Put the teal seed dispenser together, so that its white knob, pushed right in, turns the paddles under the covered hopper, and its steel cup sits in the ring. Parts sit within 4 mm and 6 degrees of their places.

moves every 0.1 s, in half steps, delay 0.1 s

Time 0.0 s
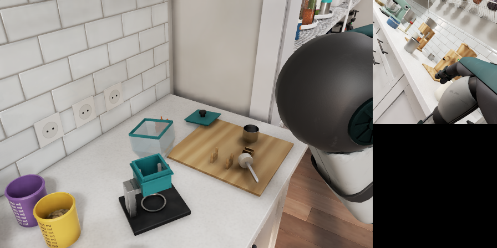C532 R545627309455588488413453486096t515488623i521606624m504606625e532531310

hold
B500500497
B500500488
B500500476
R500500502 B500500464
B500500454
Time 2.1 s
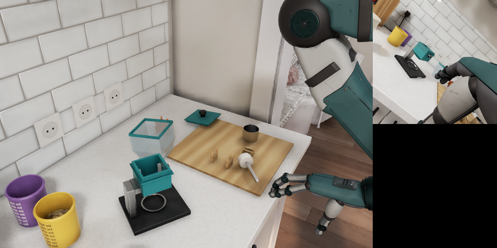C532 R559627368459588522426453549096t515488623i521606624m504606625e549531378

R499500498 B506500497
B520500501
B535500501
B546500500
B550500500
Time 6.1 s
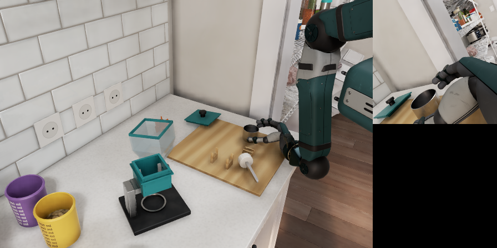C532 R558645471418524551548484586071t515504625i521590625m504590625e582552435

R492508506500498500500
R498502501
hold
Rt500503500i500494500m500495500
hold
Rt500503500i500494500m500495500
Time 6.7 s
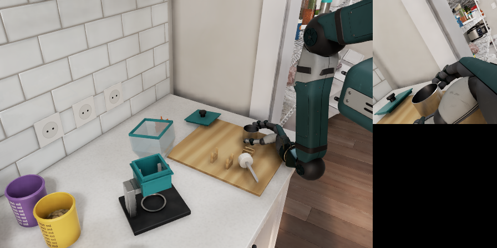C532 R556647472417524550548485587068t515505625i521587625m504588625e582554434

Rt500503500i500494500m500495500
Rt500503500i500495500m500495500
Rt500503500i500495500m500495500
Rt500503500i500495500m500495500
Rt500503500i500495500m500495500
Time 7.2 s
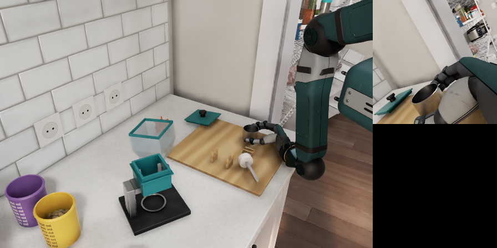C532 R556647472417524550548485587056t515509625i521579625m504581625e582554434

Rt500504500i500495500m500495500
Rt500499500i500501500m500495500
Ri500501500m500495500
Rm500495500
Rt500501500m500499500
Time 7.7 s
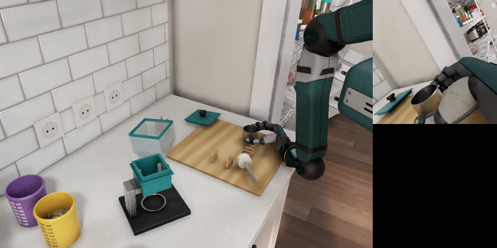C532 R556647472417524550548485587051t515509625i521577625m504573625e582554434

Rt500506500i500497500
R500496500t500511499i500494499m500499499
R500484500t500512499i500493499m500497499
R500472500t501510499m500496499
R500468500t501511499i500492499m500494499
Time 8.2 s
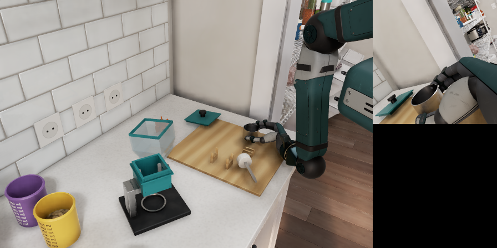C532 R556644472417525550548485587047t515512624i521576625m504574625e582552434

R500470500
R500480500
hold
hold
hold
R497480495
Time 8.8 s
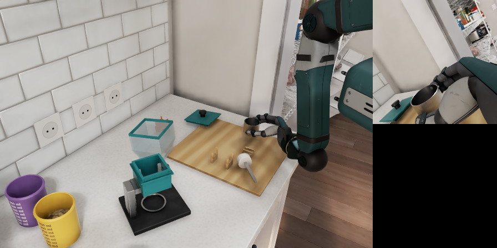C532 R556639472417525550548485587047t515511624i521575625m504572625e581547436

R493458488500498500500
R477448466500492500500
R459450441500484500500
R443464420498478500500
R435482410498474500500
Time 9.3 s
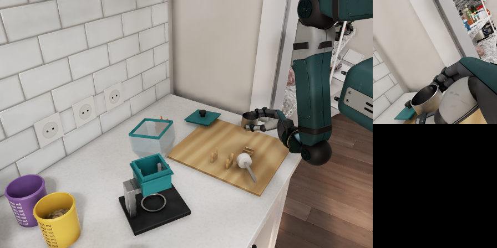C532 R552629464414525545542485589047t515511624i521575625m504572625e575538437

R432496407500472500500
R430504405500470500500
R429512404500470500500
R426516406500468500500t502512499i499494499
R426522408500468500500
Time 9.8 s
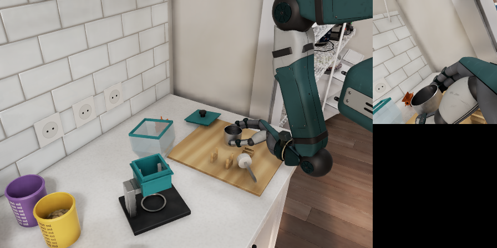C532 R534628439406526521518485597047t515511624i521575625m504572625e558539425

R425524412498468500500
R422530413498468500500
R419532419500470500500
R418536429500472500500
R424536440499476498500
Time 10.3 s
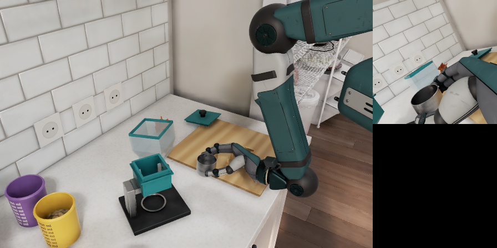C532 R513635415404526493489486598047t516512624i521575625m504572625e543545406

R438532458499482498500
R457524473500488500500
R476514488500494500500
hold
hold
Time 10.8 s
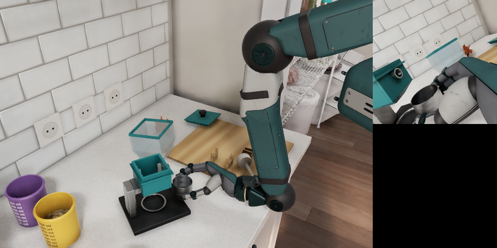C532 R499643404406527480476486596047t516512624i521575625m504572625e539549395

hold
hold
R481500493500496498500
R462500489500494498500
R450500486502492499500
R445498482502492499500
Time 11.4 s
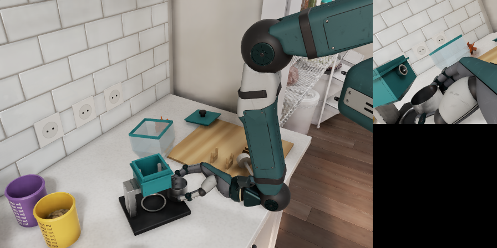C532 R495643403407528478473486595047t516512624i521575625m504572625e538548394

R447498483500492498500
R452500486500492498500t500512499
R465508490
R481516493500498500500
R495512497
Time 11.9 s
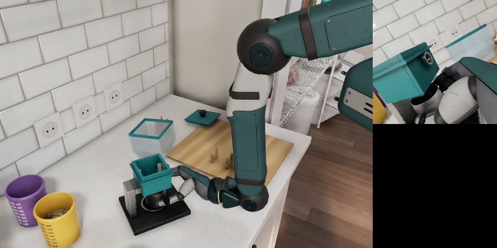C532 R481644399409529472466485593047t515512624i521575625m504572625e536547389

R500504500500500500500
R500500500
hold
Rt500509500i500495500m500496499
Rt500503500i500498500m500499500
Rt500499500i500501500m500501500
Rt500497500i500503500m500503500
Rt500495500i500505500m500505500
Rt500495500i500508500m500512500
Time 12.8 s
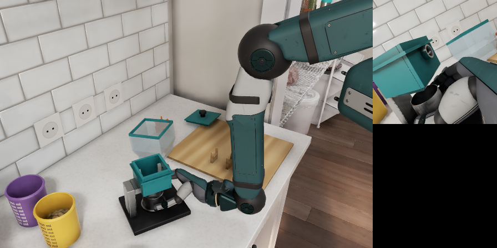C532 R481645398409529471466485593052t515509625i521577625m504574626e536549388

Rt500499500i500506500m500509500
Rt500503500
R504500501
R520496501
R537490501502502500500
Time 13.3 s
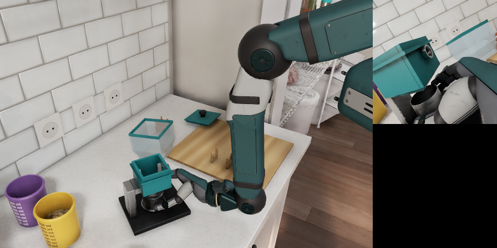C532 R481645398409529471466485593060t515508625i521584625m504584626e536549388

R549486502502504500500
R549488502500504500500
R531492501
hold
hold
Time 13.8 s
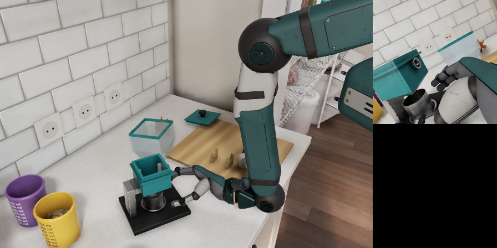C532 R492643399408529474469485594060t515509625i521584625m504584626e536547391

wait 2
Rt500498500i500504500m500495498
Rt500491501i498511501m500481489
Rt500484500i496516500m501463468
Rt500482498i495514499m502466460
Rt500487497i497511497m502481463
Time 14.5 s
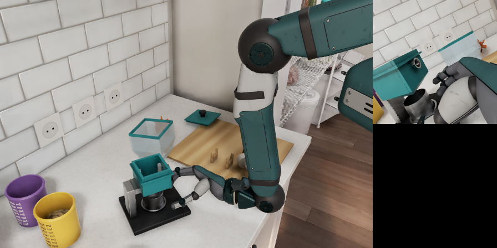C532 R491643399408529474469485594063t515500626i519595626m504562613e536547391

hold
Rt500497499
Rm500500496
Rm500500498
hold
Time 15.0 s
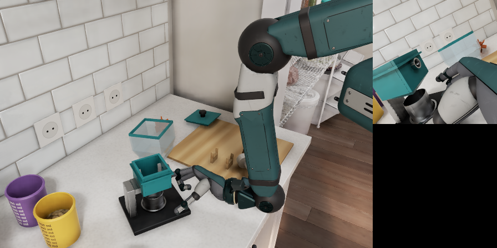C532 R491643399408529474469485594070t515488623i516602625m506544575e536547391

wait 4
R514490503494502499500t500502501i499502499
R529478509484506496500t500506502i499499500
R538464524474512496500t500510502i499496501m500500499
R542454541466518494500t500508501i500498500m499500500
R539446561460526494500i500500499m499500500
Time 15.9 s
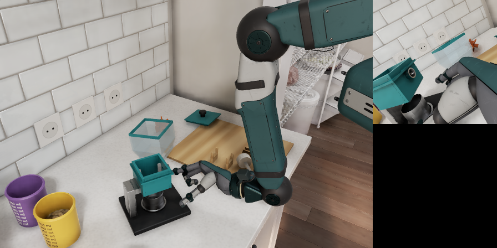C532 R497638401407529476473496596063t515493624i515598626m506544574e536541394

R534444580456532495500t500508500i500496499m500500501
R527450593452536495500t500504500i500496499
R519460601451538496500t500509500
R511472608453540497500t500509500i500494499
R506484611455540499500t500502500i500500499m500500499
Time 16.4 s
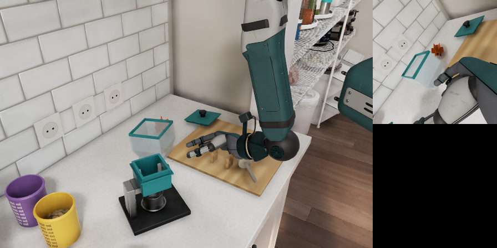C532 R504625423404526492503537593049t515503625i515590626m506544575e540517409

R502496612455540499500t500512500i500488500m500500497
R499506613455540499500t500507500i500493500m500500499
R498516611457540498500t500509500i500489500m500500501
R494526608459540498500t500508500i500488500
R489538604459540498500t500509500i500488500
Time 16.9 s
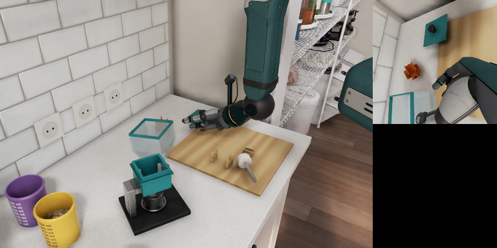C532 R504625453406528517532571562031t515515625i515579626m506544573e549504419

R486546600461540499500t500509500i500487500
R483546586466536498500t500511499i500493499
R483544572470530497500t500511499i500493499
R481534551478522497500t500503499i500494499
R482524531486514499500t501510497i502486496m500500497
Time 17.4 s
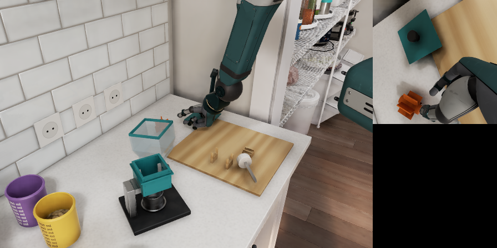C532 R499637478415538537547586521009t515529624i515564625m506544574e553513424

R490512514492506498500t500502500i500498500m500500499
Rm500500501
R501500502500500500500t499496501m500500502
Rt501510497i502490497m500500499
R498500501t500501500i500500501m500500499
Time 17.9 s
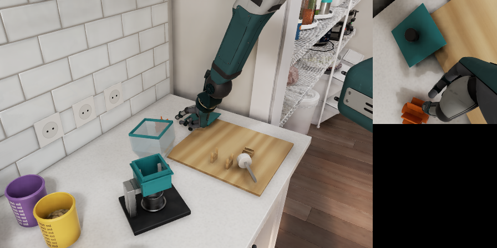C532 R496640482418541540549587512003t515533624i516559625m506544574e553517424

R488506505t501509498i501493498m500500498
R474512512t499495502i499506502m500500501
R465516518500500502500t499496502i499505501
R463518518
R468516515
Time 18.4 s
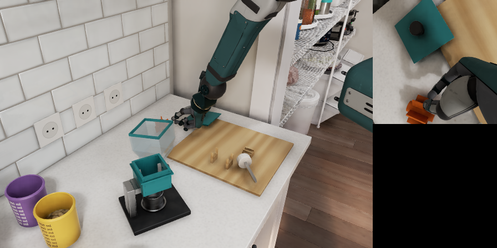C532 R491643485418541540548587511000t515536624i516557625m506544574e552523423

R477510511
R488504505500500500500
R498502501
hold
Rt500503499i500499500
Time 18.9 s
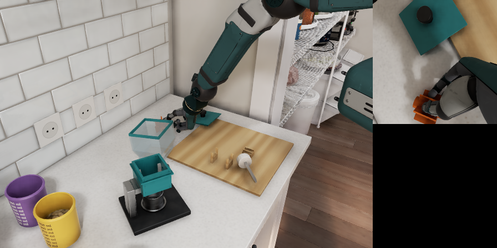C532 R486645487417541539548587511003t515534625i516559625m506544574e552530422

Rt500502499
Ri500498500
Rt501505499i501496499m500500499
Rt500502500i500498500m500499500
Rt500502499i500497499m500500499
Rt500498501i500501501m500500501
Rt500502500i500497499m500500499
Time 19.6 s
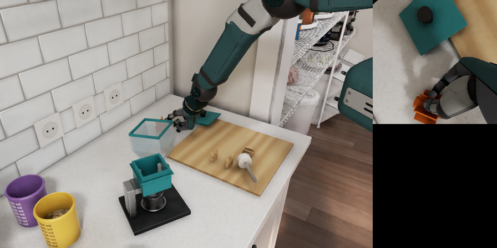C532 R486645487417540539548587511000t515538623i516556625m506543574e552530422

Rt501506499i501494498m500500497
Rt501509497i502491497
Ri501493498m500500497
Rm500500497
Rm500500497
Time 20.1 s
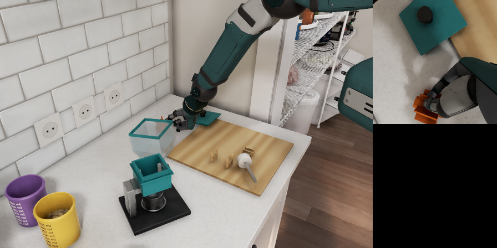C532 R486645487417540539548587511000t516540623i517554625m506544570e552530422

Rm500500497
Rm500500497
R500498500
R500494500m500500497
R500480500
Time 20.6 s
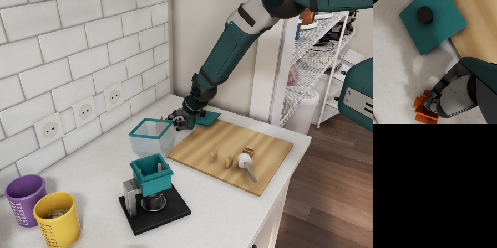C532 R486645487417540539548587511000t515540623i516554625m506544566e552530422

R500468500
R500464500i501493497m500501498
R500464500
R500476500
hold
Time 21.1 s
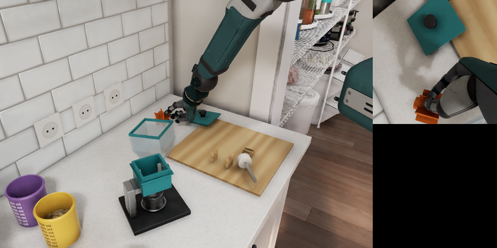C532 R486637488417540539548587511000t515540623i516553625m506545563e551521423

hold
hold
R500482498502494499500
R501458496507488496500
R499434487510478492500
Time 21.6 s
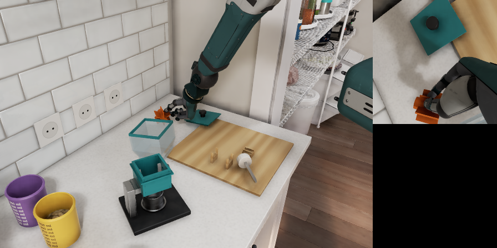C532 R486634487417541537548586514000t515540623i516553624m506545563e551519423

R498418473515470489500
R496410450519462488500
R495414427520456486500
R492428407522452485500
R490442397522450485500
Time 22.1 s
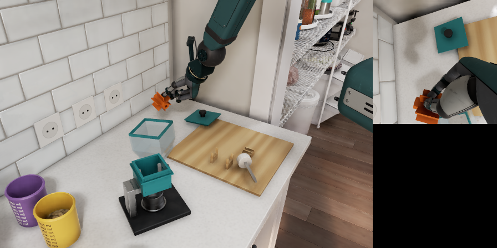C532 R485612474412546516548576544000t515540623i517553624m506545563e552495419

R488456390522448485500
R487464386524446487500
R488474382524446487500
R486480381524446487500
R484486381525446490500
